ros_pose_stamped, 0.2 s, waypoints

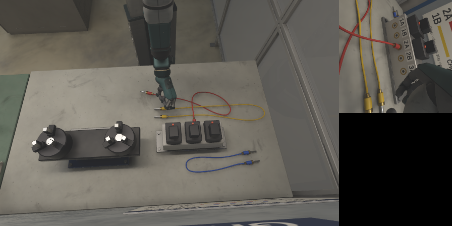R 460 -103 63, 12 -41 -91, 96 28 0, 15, tips 17 26 106, 17 68 108, 6 43 74. Base. Camera 829 -185 844, -38 11 -92, 31 95 -1
pose: {position: {x: 0.4604, y: -0.1029, z: 0.0632}, orientation: {x: 0.586, y: 0.781, z: -0.131, w: 0.174}}
gripper: {position: 0.0149}
thumb: {thumb_x: 0.0172, thumb_y: 0.0258, thumb_z: 0.1062}
index: {index_x: 0.0171, index_y: 0.0679, index_z: 0.1076}
middle: {middle_x: 0.0064, middle_y: 0.0435, middle_z: 0.0742}
base: {forward: 0.0000, left: 0.0000, turn_left: 0.000}

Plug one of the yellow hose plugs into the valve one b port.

pose: {position: {x: 0.4608, y: -0.1043, z: 0.0451}, orientation: {x: 0.586, y: 0.780, z: -0.131, w: 0.174}}
gripper: {position: 0.0148}
thumb: {thumb_x: 0.0171, thumb_y: 0.0257, thumb_z: 0.1062}
index: {index_x: 0.0169, index_y: 0.0679, index_z: 0.1075}
middle: {middle_x: 0.0064, middle_y: 0.0432, middle_z: 0.0735}
